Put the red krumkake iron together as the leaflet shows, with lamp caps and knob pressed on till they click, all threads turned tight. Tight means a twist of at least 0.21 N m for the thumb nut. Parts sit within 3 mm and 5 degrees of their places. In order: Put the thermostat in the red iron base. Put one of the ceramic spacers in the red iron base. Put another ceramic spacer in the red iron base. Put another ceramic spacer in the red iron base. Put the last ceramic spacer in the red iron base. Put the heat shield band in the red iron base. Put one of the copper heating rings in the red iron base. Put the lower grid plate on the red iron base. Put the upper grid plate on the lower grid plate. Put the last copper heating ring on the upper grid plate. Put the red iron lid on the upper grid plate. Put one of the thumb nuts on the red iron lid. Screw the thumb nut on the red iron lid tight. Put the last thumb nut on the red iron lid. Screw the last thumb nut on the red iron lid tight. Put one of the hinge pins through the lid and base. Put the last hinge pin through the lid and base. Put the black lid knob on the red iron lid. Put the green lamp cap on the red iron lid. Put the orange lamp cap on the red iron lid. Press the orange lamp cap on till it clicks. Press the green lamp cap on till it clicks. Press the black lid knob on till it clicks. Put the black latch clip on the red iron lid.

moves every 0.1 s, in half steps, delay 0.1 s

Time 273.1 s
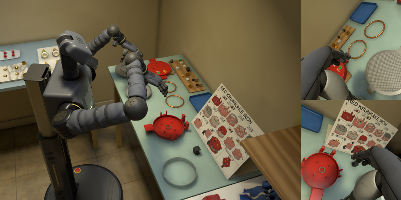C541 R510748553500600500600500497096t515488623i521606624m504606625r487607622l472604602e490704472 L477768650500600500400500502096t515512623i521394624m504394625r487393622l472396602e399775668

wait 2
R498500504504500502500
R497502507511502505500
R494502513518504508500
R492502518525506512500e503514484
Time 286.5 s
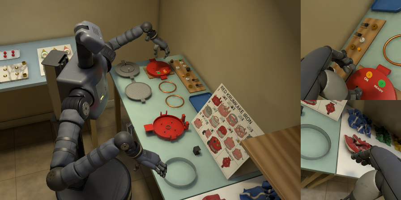C541 R506769448500600500600500498096t515488623i521606624m504606625r487607622l472604602e416761429 L527785693499600500401499512037t515479624i524427625m507426625r490460567l479461560e434775694

L553540579t501492498i499505499m500506498r500500498l500500499
L553540579501496498500t500500499i500501500m500501500r500500499l501500500
L553542579502494499500t501491498i500505499m500504499r500500498l500500499
L550540576502494499500t499503501i500498500m500498501r500500501l500500501
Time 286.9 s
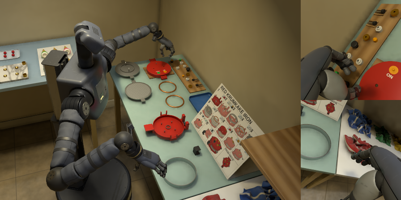C541 R506769448500600500600500498096t515488623i521606624m504606625r487607622l472604602e416761429 L539796712500600499400500509028t515474623i523431625m506431625r490460566l479461559e444769696

L545536569501496498500e545460510
L538528556501496498500i500497501m500498501r500500501e541458509
L528518541
L516508523t500501500
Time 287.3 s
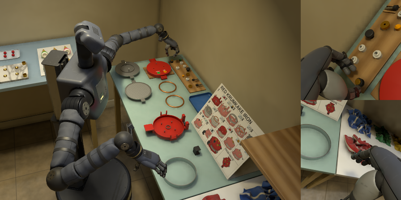C541 R506769448500600500600500498096t515488623i521606624m504606625r487607622l472604602e416761429 L547803724499600499400499506031t515476624i523430625m507430625r490460566l478461560e451762698

L508502510
hold
hold
L501502498
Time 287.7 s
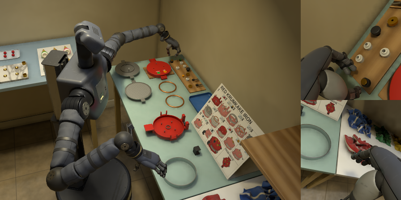C541 R506769448500600500600500498096t515488623i521606624m504606625r487607622l472604602e416761429 L549804727500600500400500505032t515476624i524430626m506430626r490460566l478461560e454760698

L499514496
L497528495
L497540495
L499542496
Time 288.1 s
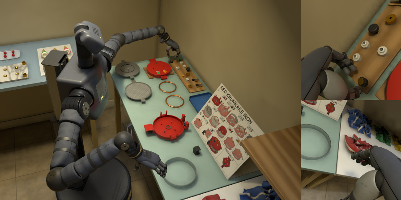C541 R506769448500600500600500498096t515488623i521606624m504606625r487607622l472604602e416761429 L549808727500600500400500505032t515476624i524430626m506430626r490460566l478461560e453761698

L501536498
L500526500
L500516500
hold
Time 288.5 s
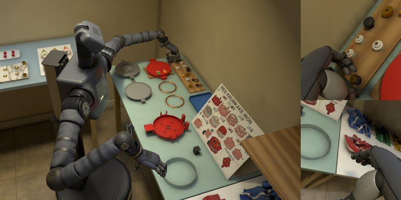C541 R506769448500600500600500498096t515488623i521606624m504606625r487607622l472604602e416761429 L549815726500600500400500505032t515477624i524430626m506430626r490460566l478461560e454764697

hold
Lt500496500i500505500m500505500
Li500506500
Lt500496500i500506500m500506500
Lt500496501i500506500m500506500
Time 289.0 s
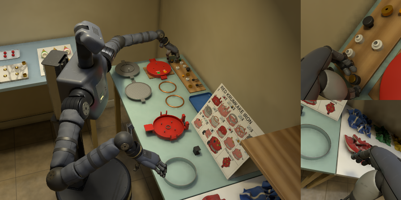C541 R506769448500600500600500498096t515488623i521606624m504606625r487607622l472604602e416761429 L549815726500600500400500505024t515473624i524435626m506434626r490460566l478461560e454764697

Lt500497501i500506500m500506500
Lt500496500i500506500m500506500
Lt500499499i500507499m500503499
Lt501490497i499504498m500504498r500500499l501500499
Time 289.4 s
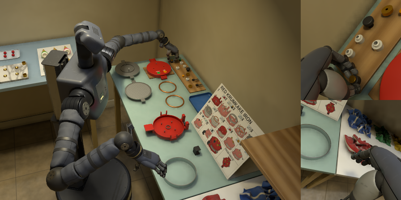C541 R506769448500600500600500498096t515488623i521606624m504606625r487607622l472604602e416761429 L549815726500600500400500505017t515472625i524440626m507439626r490460566l478461560e454764697

Lt502481494i499506497m499506496r500500497l501500497
Lt503474491i498508496m499509495
Lt502477492i498510496m499509496r500500497l501500497
Lt502479493i498511496m500510496r500500497l501500497
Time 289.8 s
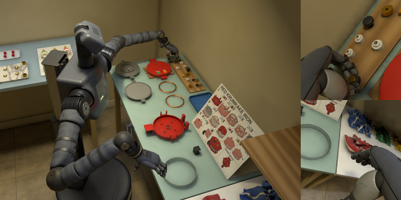C541 R506769448500600500600500498096t515488623i521606624m504606625r487607622l472604602e416761429 L549815726500600500400500505014t515469624i524440625m506440625r490460564l479461558e454764697

hold
Lr500500497l500500498
Lr500500497l500500498
hold
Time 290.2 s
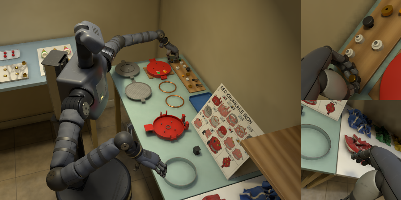C541 R506769448500600500600500498096t515488623i521606624m504606625r487607622l472604602e416761429 L549815726500600500400500505013t515469624i524440625m507440625r490460561l479461555e454764697

Lr500499497l500499498
Le502516494
L500498500e503530488
L500484500e505524491
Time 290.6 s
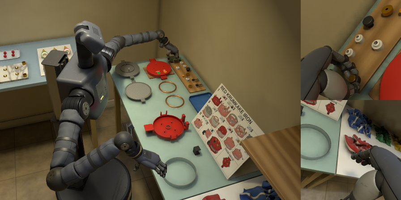C541 R506769448500600500600500498096t515488623i521606624m504606625r487607622l472604602e416761429 L549815726500600500400500505013t515469624i524440625m507440625r490459558l479460552e454766696

L501462498r500499499l500499499e501502498
L497450474e487498503
L493454442
L491470412r499499499l500499499
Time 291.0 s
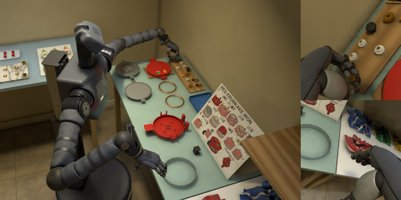C541 R506769448500600500600500498096t515488623i521606624m504606625r487607622l472604602e416761428 L549809724500600500400500505013t515469624i524440625m507440625r490459557l478459551e453768696

L493484398
L492496392
L491498390
L491496390
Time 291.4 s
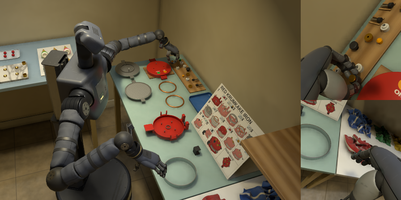C541 R506769448500600500600500498096t515488623i521606624m504606625r487607622l472604602e416761428 L547805701500600500400500505013t515469624i524440625m507440625r490458556l478458551e446774694

L491496390e490504497
L492496388
L491496390
L491496390
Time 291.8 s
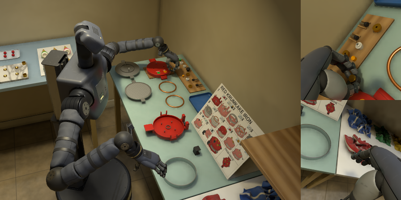C541 R506769448500600500600500498096t515488623i521606624m504606625r487607622l472604602e416761429 L545804677500600500400500505013t515469624i524440625m507440625r490458556l478458551e445775694

L491496390
L491496390
L493496390e545466510
L492496392e556462507
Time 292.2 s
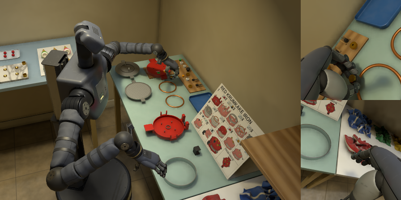C541 R506769448500600500600500498096t515488623i521606624m504606625r487607622l472604602e416761429 L543803656500600500400500505013t515469624i524440625m507440625r490458556l478458551e449773694

L492496394500498500500e564484495
L491496396e570528472
L491498392
L492498388
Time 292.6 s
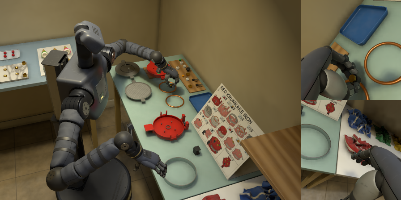C541 R506769448500600500600500498096t515488623i521606624m504606625r487607622l472604602e416761428 L541802630500600501400500504013t515469624i524440625m507440625r490458556l478458551e467775689

L492496388e583562425
L492494388
L491494390
L491496390
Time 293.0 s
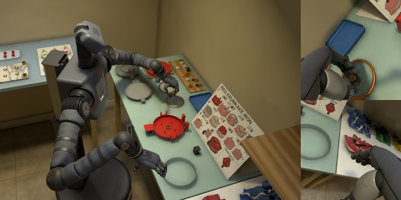C541 R506769448500600500600500498096t515488623i521606624m504606625r487607622l472604602e416761428 L539801609500600501400500504013t515469624i524440625m507440625r490458556l478458551e480785677

L491496390i497512495r500499500
L491496390
L491496390
L491496392
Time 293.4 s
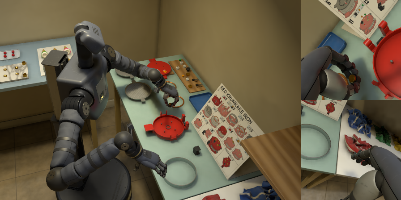C541 R506769448500600500600500498096t515488623i521606624m504606625r487607622l472604602e416761428 L537800582500600501400500504013t515469624i524441625m507440625r490457556l478458550e497794648

L491496392e538502399
L492510402498500499500
L494532424
L496544453
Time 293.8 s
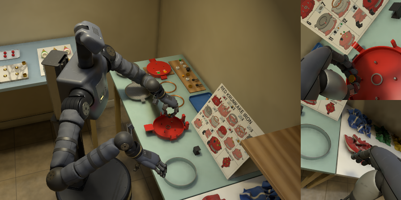C541 R506769447500600500600500498096t515488623i521606624m504606625r487607622l472604602e416761428 L535801562500600501400500504013t515469624i524440625m507440625r490457556l478458550e502794632

L498544483
L501532498
L499514502
L499502502
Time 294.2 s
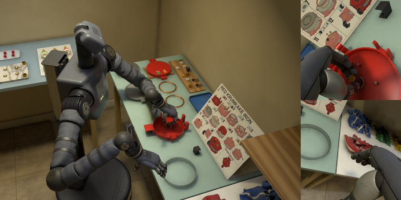C541 R506769448500600500600500498096t515488623i521606624m504606625r487607622l472604602e416761429 L535809556500600500400500504013t515469624i524440625m507440625r490457556l478458550e500798629

hold
hold
L499502502
L498506506
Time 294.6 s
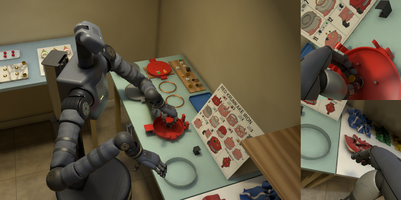C541 R506769447500600500600500498096t515488623i521606624m504606625r487607622l472604602e416761429 L535810556500600500400500504013t515469624i524440625m507440625r490457556l478458550e500798629

L496508505
L497510503
L500510500
L500510500
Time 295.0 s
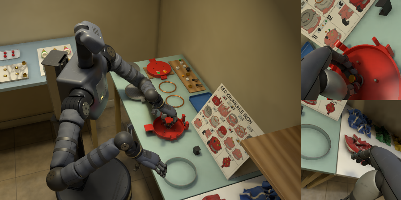C541 R506769448500600500600500498096t515488623i521606624m504606625r487607622l472604602e416761429 L534812557500600500400500504013t515469624i524440625m507440625r490457556l478458550e499799630

L500510500
L499510502
L499510502
hold
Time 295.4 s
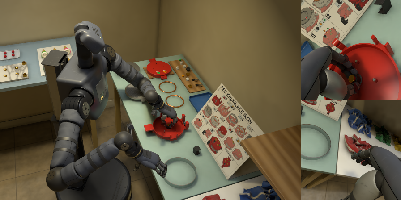C541 R506769448500600500600500498096t515488623i521606624m504606625r487607622l472604602e416761429 L535813557500600500400500504013t515469624i524441625m507440625r490457556l478458550e498799631

hold
hold
L500500500i498511497
hold
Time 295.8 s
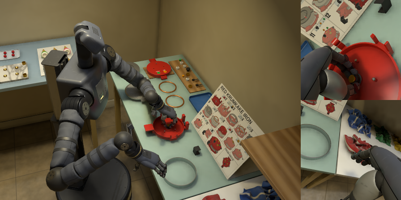C541 R506769448500600500600500498096t515488623i521606624m504606625r487607622l472604602e416761429 L534814557500600500400500504013t515469624i524441625m507440625r490457556l478458550e498799631

hold
hold
L500500500
hold
hold
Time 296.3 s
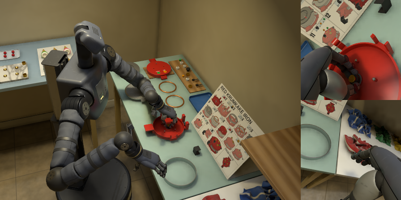C541 R506769448500600500600500498096t515488623i521606624m504606625r487607622l472604602e416761429 L534813557500600500400500504013t515469624i524441625m507440625r490457556l478458550e498799631

hold
Lt502481494i498510496m499509496
Lt501491498i499505498m500504498
Lt500501500i500499500m500499500
Lt500502500i500498500m500498500
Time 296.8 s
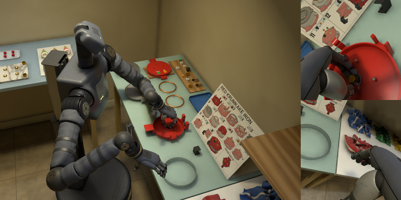C541 R506769448500600500600500498096t515488623i521606624m504606625r487607622l472604602e416761429 L534813557500600500400500504015t515470624i524441625m506440625r490457556l478458550e498799631

Lt500502500i500497500m500497500
Lt500503500i500496500m500496500
Lt500504500i500494500m500495500r500501502l500501501
Lt500502500r500500504l501502505
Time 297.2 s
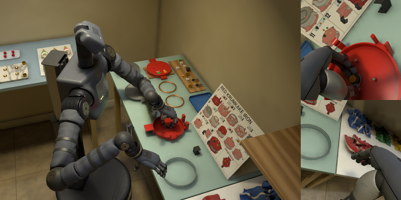C541 R506769448500600500600500498096t515488623i521606624m504606625r487607622l472604602e416761429 L534814557500600500400500504021t515473624i524436625m506436625r490457556l478458550e498799631

Li500498500r500501504l500502504
Lt500499500r500502506l501501506
Lr500502505
L500486500r500500503l501501504
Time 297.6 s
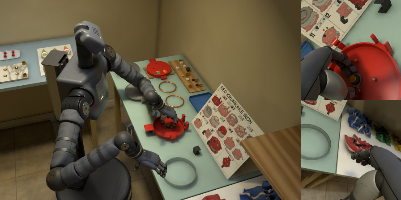C541 R506769448500600500600500498096t515488623i521606624m504606625r487607622l472604602e416761429 L534814557500600500400500504026t515474624i524433626m506433625r490459562l478460556e498799631

L500468500t500501500i500498500m500499500r500500502l500500502
L507456521500496500500t500504500i500495500m500496500r500500502
L517454550500490500500l500500501
L526468578500486500500
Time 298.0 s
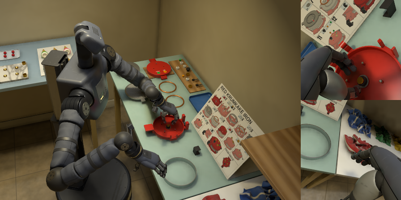C541 R506769447500600500600500498096t515488623i521606624m504606625r487607622l472604602e416761429 L535807560500600500400500502030t515476624i524430626m506431625r490459565l478461559e500798630

L532486596502482501500
L532496602502480501500e486488575
L534496601500480500500
L534496601500480500500
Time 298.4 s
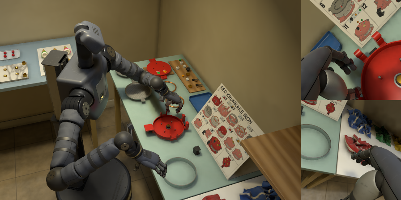C541 R506769448500600500600500498096t515488623i521606624m504606625r487607622l472604602e416761429 L542803580500600500401500489034t515478624i524428626m506429625r490459566l478461560e498795643

L534496603500480500500
L534496603500480500500
L532496600500480500500
L532496600502480501500e475474560
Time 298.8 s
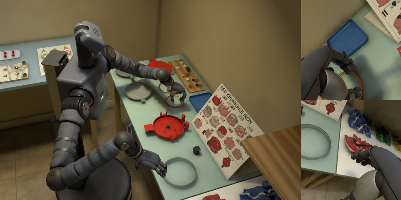C541 R506769448500600500600500498096t515488623i521606624m504606625r487607622l472604602e416761428 L550803602500600500403500474034t515478624i524428626m506429625r490459566l478461560e493792658

L534496601502480501500
L534496601501480498500
L532496600501480498500
L532496602500482500500
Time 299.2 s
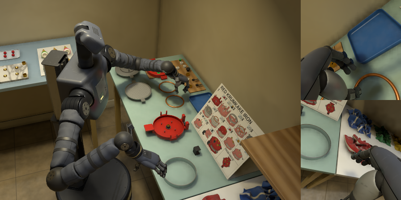C541 R506769448500600500600500498096t515488623i521606624m504606625r487607622l472604602e416761429 L557802624500600500408500460034t515478624i524428626m506429625r490459566l478461560e487787669

L534496603500480500500
L534496601502480501500
L534496601502480501500
L532496600501480498500e489474524
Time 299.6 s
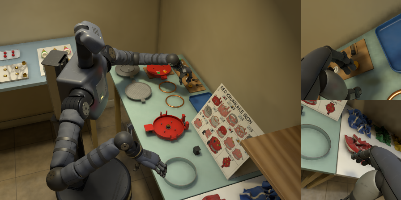C541 R506769448500600500600500498096t515488623i521606624m504606625r487607622l472604602e416761429 L565801649499600500416499446034t515478624i524428626m506429625r490459566l478461560e482781678

L532496600501480498500e492474523
L532498596501482498500
L530502587500484500500
L519514559502488501500
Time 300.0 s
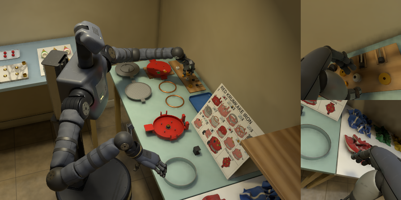C541 R506769448500600500600500498096t515488623i521606624m504606625r487607622l472604602e416762429 L571800667500600500423500436034t515478624i524428626m506429625r490459566l478461560e481777681

L507528527
L501526504
L500512500
hold
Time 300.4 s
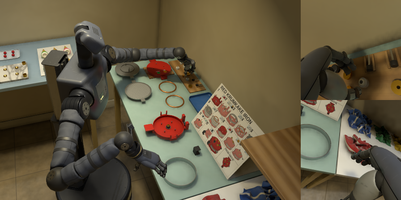C541 R506769448500600500600500498096t515488623i521606624m504606625r487607622l472604602e416761428 L573805673499600500426500433034t515478624i524428626m506429625r490459566l478461560e481778681

hold
L498514499
L498528499
L498540499
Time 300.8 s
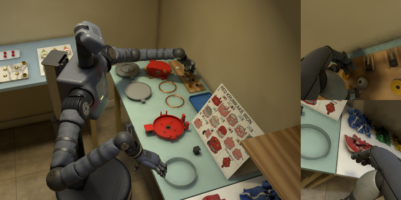C541 R506769448500600500600500498096t515488623i521606624m504606625r487607622l472604602e416761428 L573807673499600501426500433034t515478624i524428626m506429625r490459566l478461560e480778681

L500540500
L498536501
L498528499
L500514500
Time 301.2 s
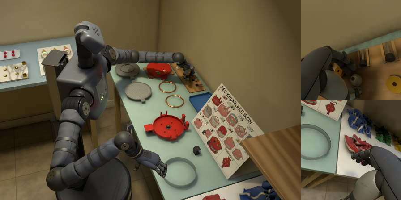C541 R506769448500600500600500498096t515488623i521606624m504606625r487607622l472604602e416761428 L573815673499600501426500433034t515478624i524428626m506429625r490459566l478461560e478781681

hold
L500500500
Lt500494500i500505500m500504500
Lm500505500
Lt500494500i500506500m500505500
